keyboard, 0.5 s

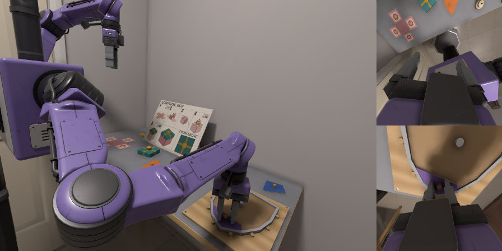R 140 367 426, 0 100 0, 97 0 -23, 28. L -314 -42 741, 0 100 0, 26 0 -97, 94. Base. Camera 399, 2 24 97, 100 -8 0

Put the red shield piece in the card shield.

R> d6 r24 w43 e9
